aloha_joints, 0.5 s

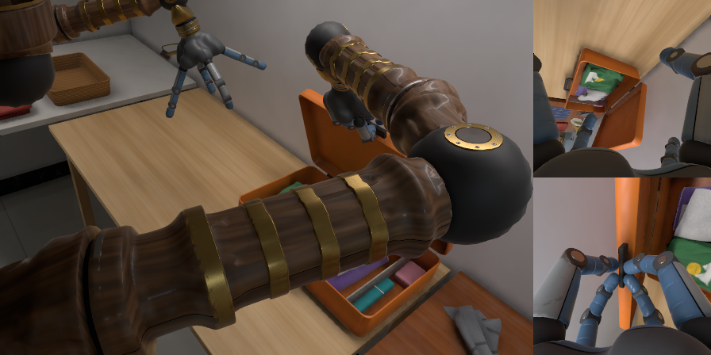R joints 6 99 -94 93 58 -71 -60, 770 234 393, 63 23 -74, -74 48 -47, 18, tips 0 -21 174, 16 0 172, 0 17 172, -17 -1 173. L joints 107 75 -78 123 88 -83 -71, 498 569 317, 38 -18 -91, -5 98 -22, 150, tips 0 85 179, 146 0 158, 0 -85 179, -146 0 157. Torso joints 345. Base. Camera 248 -458 850, 30 73 -61, 94 -32 8
[1.865, 1.303, -1.363, 2.146, 1.536, -1.455, -1.238, 0.77, 0.000, 0.085, 0.179, 0.146, 0.000, 0.158, 0.000, -0.085, 0.179, -0.146, 0.000, 0.157, 0.102, 1.731, -1.642, 1.628, 1.015, -1.235, -1.041, 0.09, 0.000, -0.021, 0.174, 0.016, 0.000, 0.172, 0.000, 0.017, 0.172, -0.017, -0.001, 0.173, 0.345, 0.000, 0.000, 0.000]

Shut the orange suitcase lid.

[1.864, 1.303, -1.364, 2.145, 1.535, -1.455, -1.238, 0.77, 0.000, 0.085, 0.179, 0.146, 0.000, 0.158, 0.000, -0.085, 0.179, -0.145, 0.000, 0.157, 0.101, 1.730, -1.647, 1.634, 1.003, -1.237, -1.034, 0.11, 0.000, -0.024, 0.176, 0.021, 0.000, 0.174, 0.000, 0.021, 0.174, -0.020, 0.000, 0.174, 0.345, 0.000, 0.000, 0.000]
